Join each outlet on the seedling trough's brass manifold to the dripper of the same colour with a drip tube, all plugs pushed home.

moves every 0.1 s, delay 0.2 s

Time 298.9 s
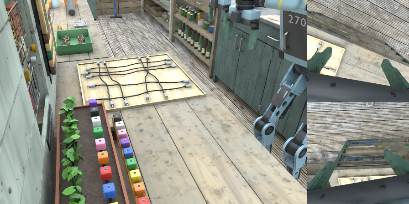C531 R583592600500600499545500411110e605523673 L581582496499600501544501410110e643541452

hold
R500504500 L500505500e497511500
R500513500500500499500e497510499 L500514500500500499500e494530499
R500519500e497517499 L500521500e491541498
R499517500e498523501 L499518500e491539498
R500510500500500501500e500521502 L500509501500500501500e494527499
R501501500 L500498501e497511500
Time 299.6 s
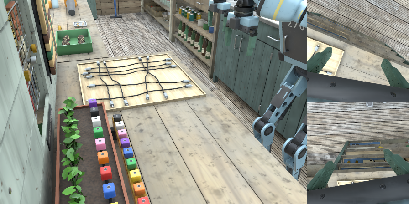C531 R583598600501600500545499411110e604527673 L581589496501600501545500411110e641552452

hold
R500501500 L500500500
R499504500 L500505500
R499504500e499505500 L500505500e499506499
R500504500e500507501 L500505500e499508499
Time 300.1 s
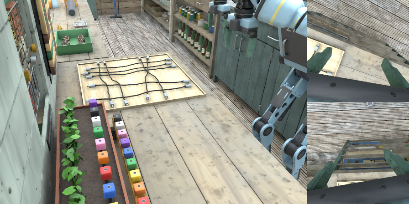C531 R583600600500600499545500411110e604533673 L581590496500600501545501410110e639559452

R501504500e500507501 L500504500e498508500
R500504500e500505500 L500503500e499507500
R500505500e499506500 L500505500e499508500
R500505500e499506500 L500505500e499508500
R500505500e500506500 L500504500e499507500
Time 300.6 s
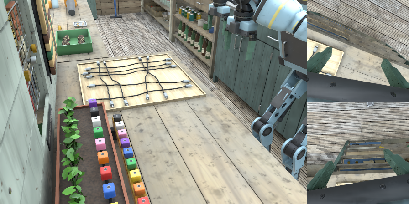C531 R583602600500600500545500411110e603536674 L581592496500600501545501410110e638563451

R500504500e500506500 L500505500e499508500
R500503500e500505500 L500504500e499507500
R500503500e500504500 L500502500e499505501
R500503500e500504500 L500502500e500504501
R500502500 L500502500e500503500
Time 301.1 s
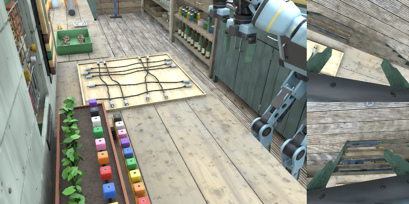C531 R583604600500600500545500411110e603539674 L581594496500600501545501411110e637567451

Le500502500
hold
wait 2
B502500498
B511502491
B525504479
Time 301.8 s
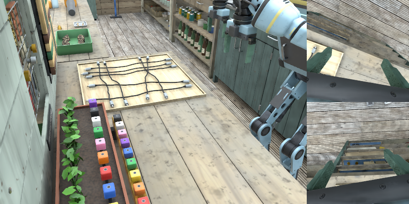C531 R583605600500600500545500411110e603540674 L581595496500600501545501411110e637568451

R497501498500500500500 L497502498500500500500 B539505467
B551505458
B557506453
B558506451
B555506453
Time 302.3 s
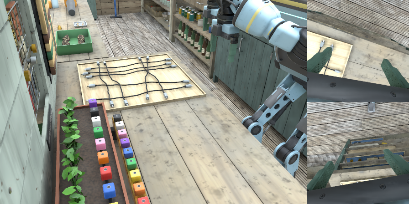C531 R572604601499600499535500406110e599540673 L558595498499600501535501406110e605568448

B549506458
B539505467
B526503478
B511501490
hold
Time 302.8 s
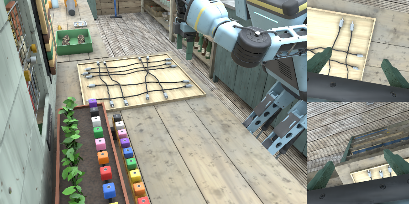C531 R557605605500600499521500402110e596540672 L528595506500600501520501402110e573568449

hold
hold
hold
hold
hold
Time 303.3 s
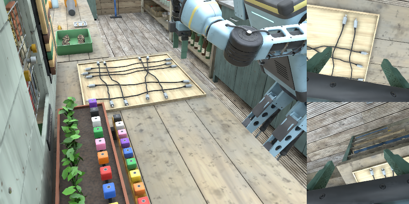C531 R557604607499600499519500402110e596540673 L527594507500600501519501402110e569568449

hold
hold
L499500500
L497501502501500501500
L495501503501499503500
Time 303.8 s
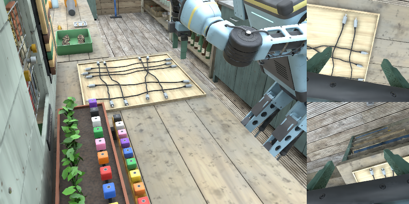C531 R556605607499600499519500402110e596540673 L526595507500600501519501402110e568568449

L493501504502499504500
L492501505502500505500e500497499
L489502506502499506500e501496498
L487501507503499508500e501496497
L485500508504499509500e501498497
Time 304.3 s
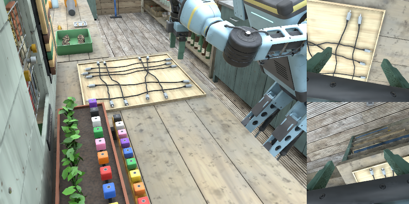C531 R556605607499600499519500402110e596540673 L523595509494600503519504402110e568568449

L483500509504499510500e500498499
L481499511505500511500e500497499
L479499511505501512500e500497499
L478497511506501513500e501496497
L478495512506501514500e501496497
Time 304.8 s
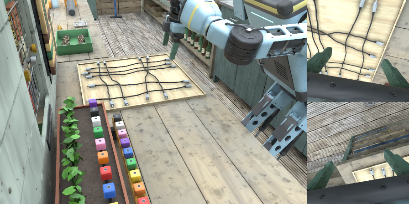C531 R556605607499600499519500402110e596540673 L513595514475596511519516403110e569566448

L477493514506502515500e501496497
L476492515507503516500e501496497
L477489515507504516500e501495497
L478487515507505517500e501495497
L479486517507506518500e501495497
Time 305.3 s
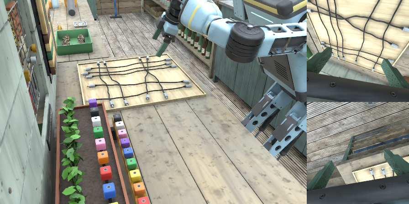C531 R556605607499600499519500402110e596540673 L502592521453586521510529405110e569564447

L481483518507507518500e502495496
L485482519507509518500e501495497
L488480520507511519500e502495495
L492479521507512519500e501495497
L497478522506513518500e502494496
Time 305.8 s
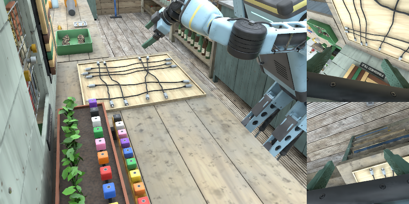C531 R556605607499600499519500402110e596540673 L491584530432563538487541410110e570561445

L502480523506515518500e502494496
L506481523506516518500e502495496
L511482522505517517500e503495495
L516484521505519516500e502496496
L520485519504520516500e502496496
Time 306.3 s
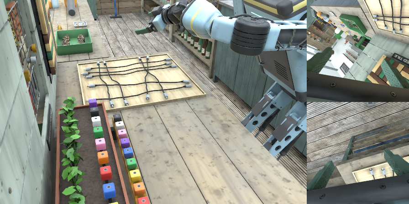C531 R556605607499600499519500402110e596540673 L490572542429532562450540423110e571558443

L523487517503521516500e501496498
L525488515502522517500
L526491512499522520500
L528493511497522524500e500497501
L530497510494523528500e500500501
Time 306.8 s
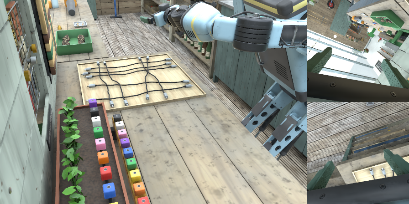C531 R556605607499600499519500402110e596540673 L501565552451508587416522451110e572555442

L531503508491525533500e498500505
L531509505488526538500
L530517502486526543500
L527524499485526544500
L523528495484527543500
